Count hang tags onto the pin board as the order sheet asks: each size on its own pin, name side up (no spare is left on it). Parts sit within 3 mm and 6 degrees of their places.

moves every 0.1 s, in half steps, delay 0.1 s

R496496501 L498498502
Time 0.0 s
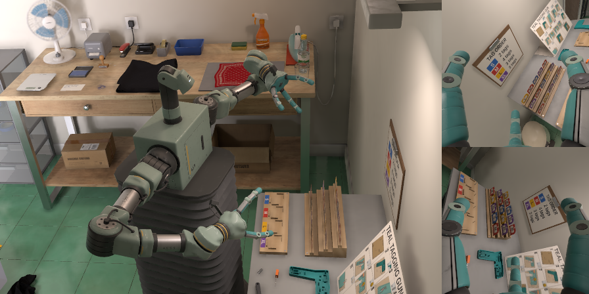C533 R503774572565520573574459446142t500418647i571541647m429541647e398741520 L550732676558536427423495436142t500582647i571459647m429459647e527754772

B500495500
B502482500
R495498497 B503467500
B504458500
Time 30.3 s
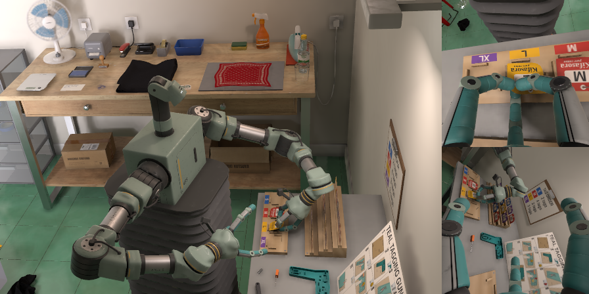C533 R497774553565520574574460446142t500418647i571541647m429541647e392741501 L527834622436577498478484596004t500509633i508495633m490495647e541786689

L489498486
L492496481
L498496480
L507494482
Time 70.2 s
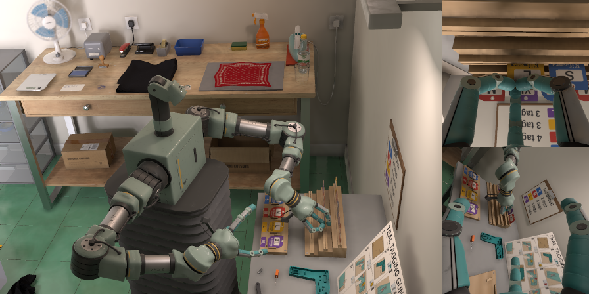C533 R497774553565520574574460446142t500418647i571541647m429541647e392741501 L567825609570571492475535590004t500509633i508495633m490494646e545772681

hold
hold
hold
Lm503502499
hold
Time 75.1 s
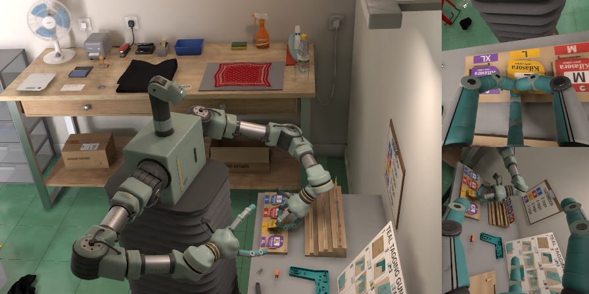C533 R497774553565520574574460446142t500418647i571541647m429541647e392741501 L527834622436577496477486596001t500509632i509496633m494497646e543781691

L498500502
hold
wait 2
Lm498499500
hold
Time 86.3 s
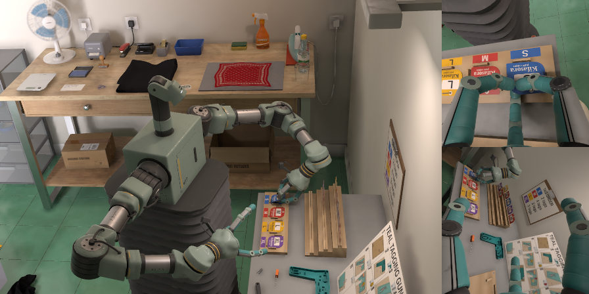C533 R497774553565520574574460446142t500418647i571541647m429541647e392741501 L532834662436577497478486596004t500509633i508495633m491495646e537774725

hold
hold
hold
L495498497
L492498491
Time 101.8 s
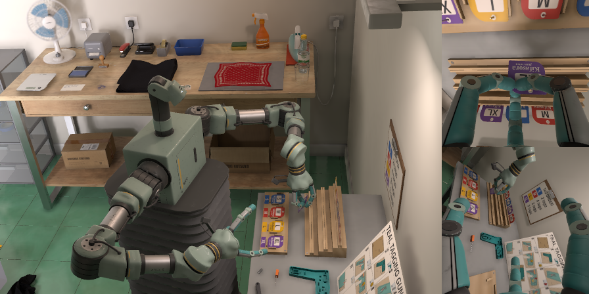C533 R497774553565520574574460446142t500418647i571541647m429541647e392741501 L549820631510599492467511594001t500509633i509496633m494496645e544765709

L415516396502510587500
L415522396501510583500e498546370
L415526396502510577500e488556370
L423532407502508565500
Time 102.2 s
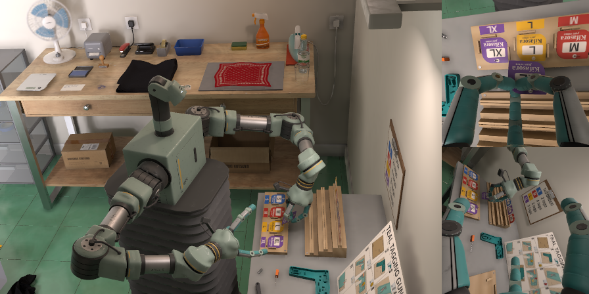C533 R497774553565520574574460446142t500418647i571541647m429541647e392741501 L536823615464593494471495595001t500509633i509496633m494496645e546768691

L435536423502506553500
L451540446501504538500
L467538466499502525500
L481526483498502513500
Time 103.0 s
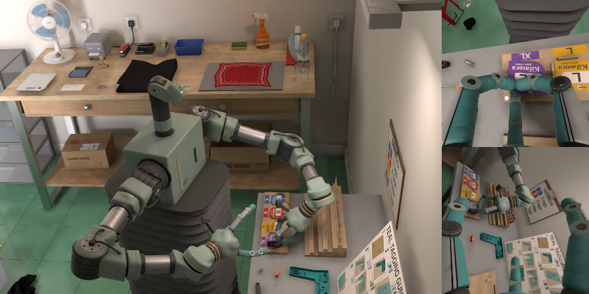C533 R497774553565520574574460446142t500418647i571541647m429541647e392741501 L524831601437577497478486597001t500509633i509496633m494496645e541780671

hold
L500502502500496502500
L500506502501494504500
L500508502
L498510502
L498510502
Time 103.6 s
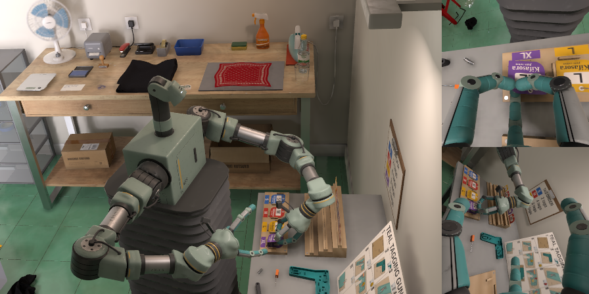C533 R497774553565520574574460446142t500418647i571541647m429541647e392741501 L524832601435576496476485596001t500509633i509496633m494496645e541781671

L498510502
hold
hold
hold
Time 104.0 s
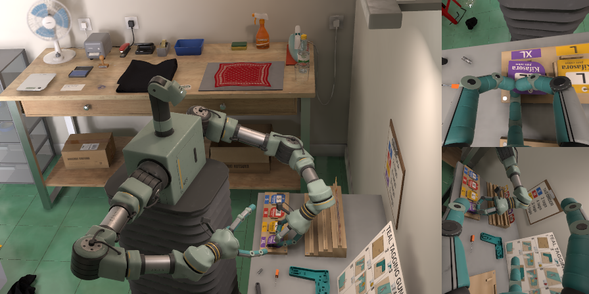C533 R497774553565520574574460446142t500418647i571541647m429541647e392741501 L524834601435576496476485596001t500509633i509496633m494496645e541782671

hold
Lm498499500
hold
hold
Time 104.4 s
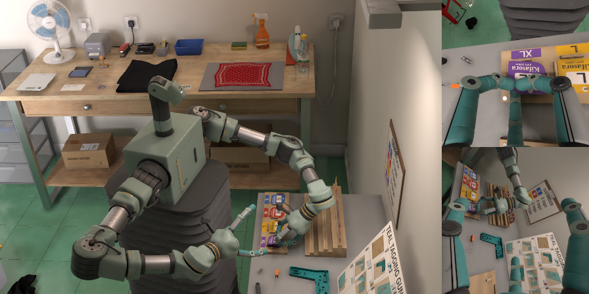C533 R497774553565520574574460446142t500418647i571541647m429541647e392741501 L524834601435576496476485596002t500509633i509496633m493496645e541782671

Lm498499500
hold
hold
Lm499499501
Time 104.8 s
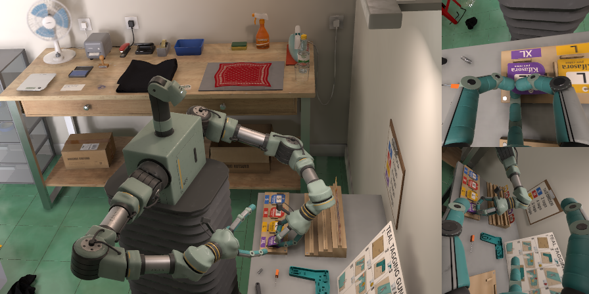C533 R497774553565520574574460446142t500418647i571541647m429541647e392741501 L524834601435576496476485596003t500509633i508495633m491495645e541782671

hold
hold
hold
hold
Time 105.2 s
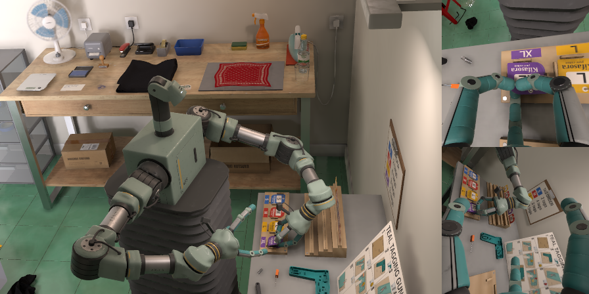C533 R497774553565520574574460446142t500418647i571541647m429541647e392741501 L524834601435576496476485596004t500509633i508495633m491494646e541782671

L496498499
L493498493
L490498488
L491498483
L496496480m499500501
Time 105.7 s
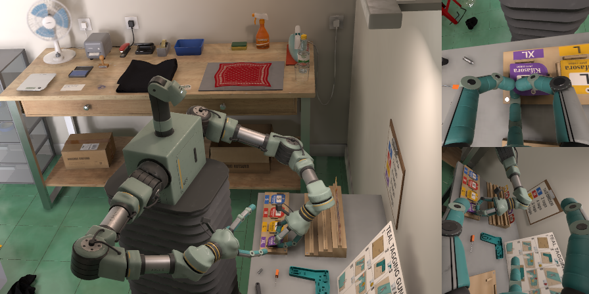C533 R497774553565520574574460446142t500418647i571541647m429541647e392741501 L523834600435576496476485596004t500509633i508495633m491494646e541782670

L507494482m498500501
L519488494
L533482512499498496500
L547474536497498486500m501500500
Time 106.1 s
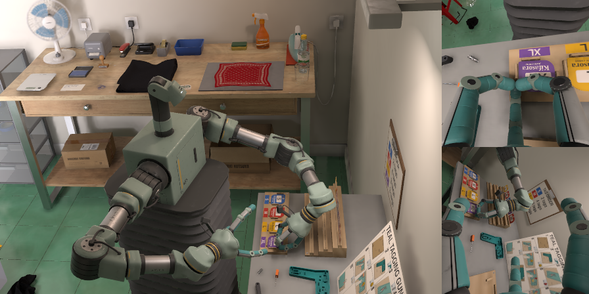C533 R497774552565520574574460446142t500418647i571541647m429541647e392741501 L524834597435576496476485596005t500509633i508495633m489494647e540781667

L560466558497496474500m501500500
L570458582498496458500
L580452601498494445500
L585448614498492433500
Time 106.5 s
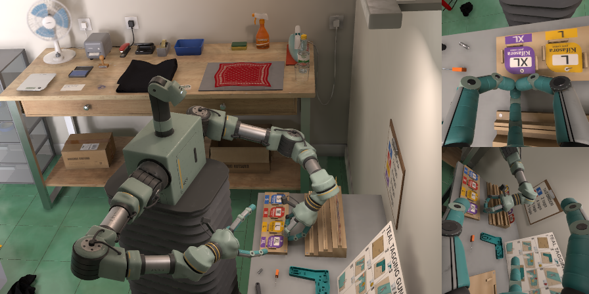C533 R497774553565520574574460446142t500418647i571541647m429541647e392741501 L534829606447585494472490595004t500509633i508495633m490494647e543776675

L586448620498492425500
L582450621497490421500e501454636
L580452619497490419500e492466628
L577454618497490419500
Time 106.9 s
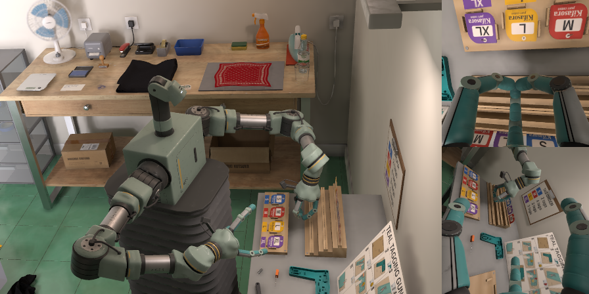C533 R497774553565520574574460446142t500418647i571541647m429541647e392741501 L550822626489599491466505594004t500509633i508495633m490494647e545766701

L576456614497490421500
L574458610498492423500
L573462604497492429500
L569464597498494435500
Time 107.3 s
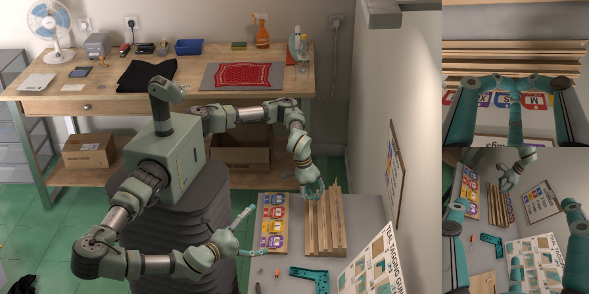C533 R497774553565520574574460446142t500418647i571541647m429541647e392741501 L562816641526596490466519592004t500509633i508495633m490494647e543764715

L570468589497494442500
L568472581498494447500
L568478569499494453500
L568488548499494462500
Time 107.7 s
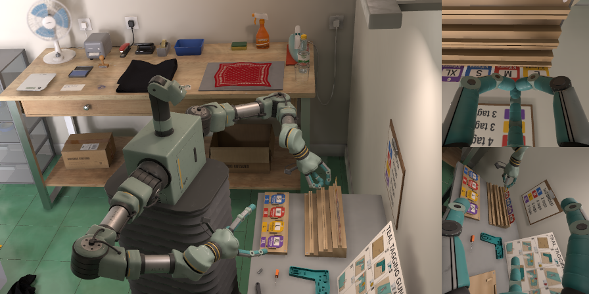C533 R497774553565520574574460446142t500418647i571541647m429541647e392741501 L574811654555583490471530591004t500509633i508495633m490494647e537765729

L564502527500496467500
L551522511499498476500
L533538504501498482500
L516546501
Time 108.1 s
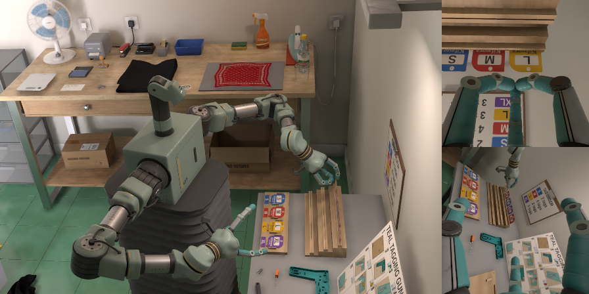C533 R497774553565520574574460446142t500418647i571541647m429541647e392741501 L584813659569572492474535590004t500509633i508495633m490494647e534770734

L506546501
L500540502
L498532500
L498520500
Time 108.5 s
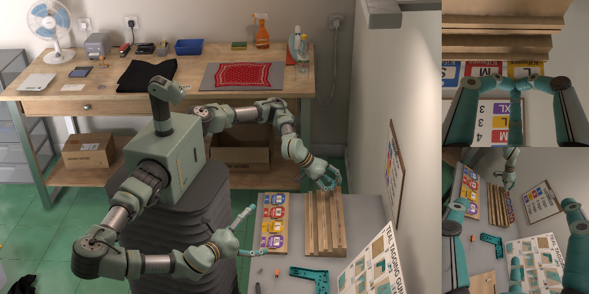C533 R497774553565520574574460446142t500418647i571541647m429541647e392741501 L585819659570571492475535590004t500509633i508495633m490494647e533773733

hold
hold
hold
hold
Lm504502498
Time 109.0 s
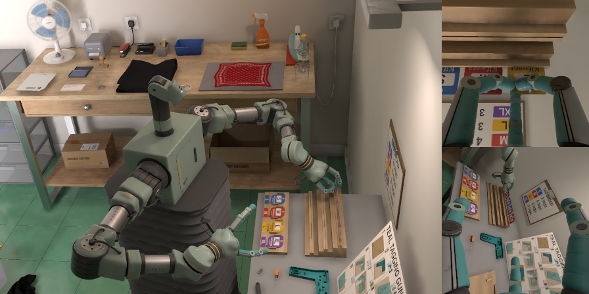C533 R497774553565520574574460446142t500418647i571541647m429541647e392741501 L585821659570571492475535590004t500509633i508495633m490494647e533775733

L498498502
hold
Lm503502499
Lm503502499
Lm503502498
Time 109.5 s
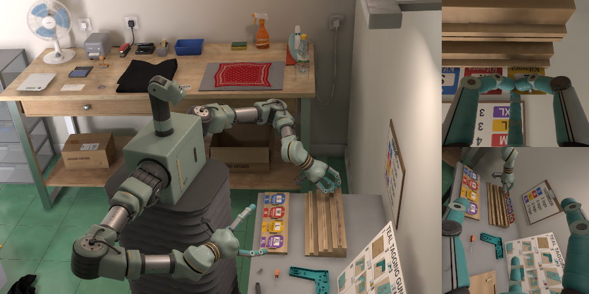C533 R497774553565520574574460446142t500418647i571541647m429541647e392741501 L585821659570571492475535590002t500509633i508495633m494496646e533775733

Lm504502498
hold
Lm504502498
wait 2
L498490502
L498480502
L498466502
L496458499m503502498
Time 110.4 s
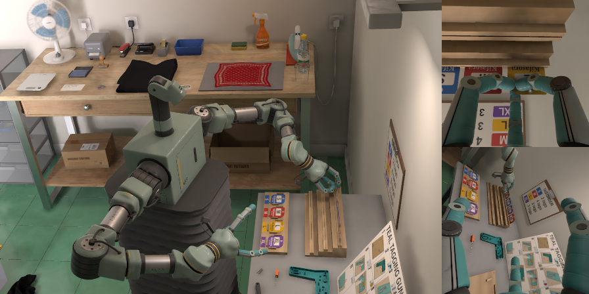C533 R497774553565520574574460446142t500418647i571541647m429541647e392741501 L585820659570571492475535590001t500509633i509496633m494496645e533774733

L482458489500502508500m504502498
L463464478499502516500
L442476464502504532500
L424490451502506544500
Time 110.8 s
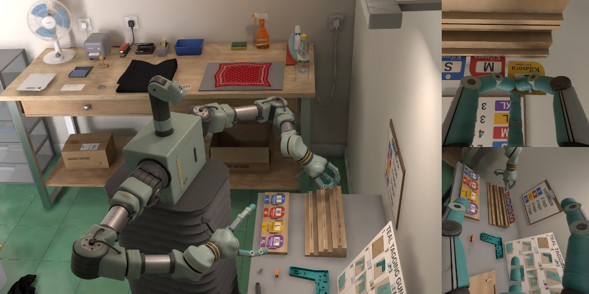C533 R497774553565520574574460446142t500418647i571541647m429541647e392741501 L583815658568573492474535590001t500509633i509496633m494497645e534771732

L410500442503508560500
L400506435503510571500
L398510434505510579500
L400514435503510583500
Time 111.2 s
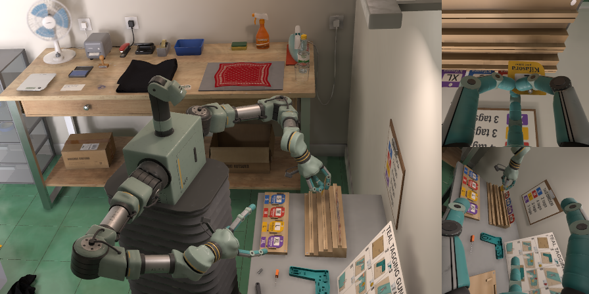C533 R497774553565520574574460446142t500418647i571541647m429541647e392741501 L570815649545589491469526592001t500509633i509496633m494497645e538766725

L403516437504512585500
L403518439504512585500
L405520437504512585500
L403524437503510583500
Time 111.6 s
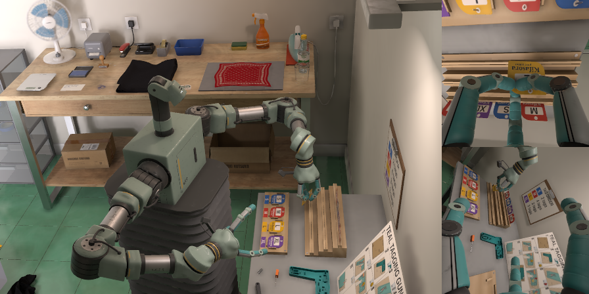C533 R497774553565520574574460446142t500418647i571541647m429541647e392741501 L554818639503600492467509594001t500509633i509496633m494497645e543763714

L402532435503510581500
L402538435502510577500
L410542442502508567500
L424544451502506555500
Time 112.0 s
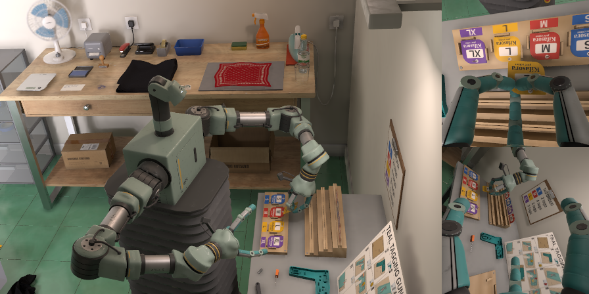C533 R497774553565520574574460446142t500418647i571541647m429541647e392741501 L538823629460592495472493596001t500509633i509496633m494497645e545767701

L443542466501504538500
L461540479499502527500
L478528490
hold
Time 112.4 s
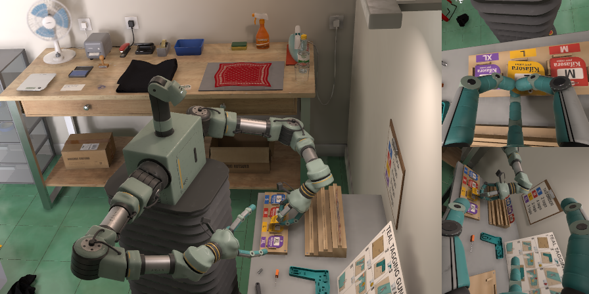C533 R497774553565520574574460446142t500418647i571541647m429541647e392741501 L528829622438579497477486596001t500509633i509496633m494497645e544775692

hold
hold
hold
L501500504500498500500
L499504504
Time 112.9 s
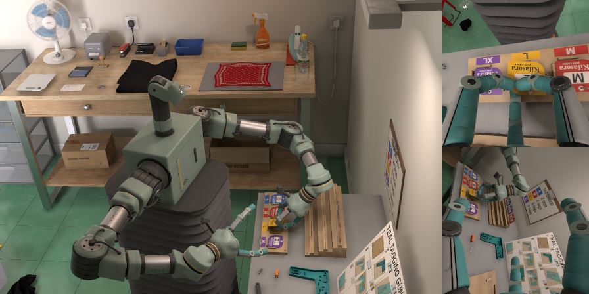C533 R497774553565520574574460446142t500418647i571541647m429541647e392741501 L526832621436577497478486596001t500509633i509496633m494497645e544777691

L499508504
L499510504500498500500
L498510502
L498508502
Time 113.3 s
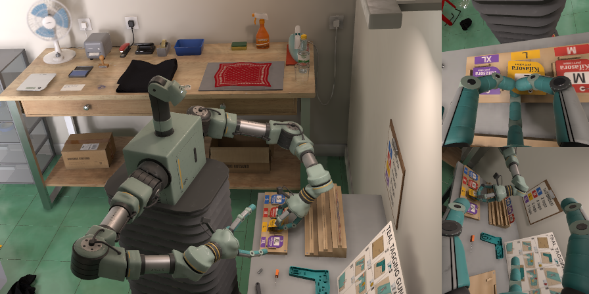C533 R497774553565520574574460446142t500418647i571541647m429541647e392741501 L526833622436577496477485596001t500509633i509496633m494497645e544778691

L498506502
hold
hold
hold
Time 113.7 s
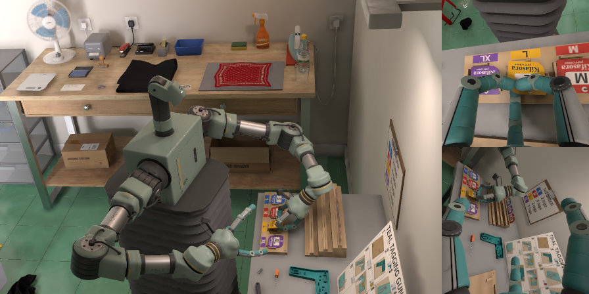C533 R497774553565520574574460446142t500418647i571541647m429541647e392741501 L526834622436577496476485596001t500509633i509496633m494497645e543779691

hold
Lm498499500
hold
hold
Lm498499500
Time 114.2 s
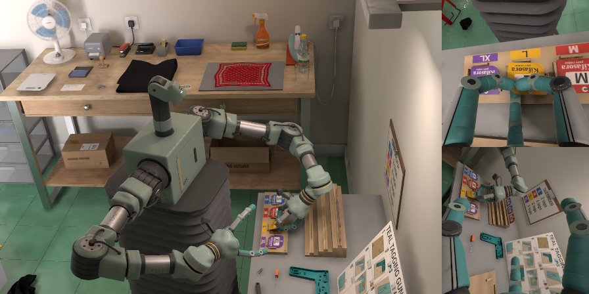C533 R497774553565520574574460446142t500418647i571541647m429541647e392741501 L526834622436577496476485596002t500509633i509495633m493496646e543779691

hold
hold
Lm499499501
hold
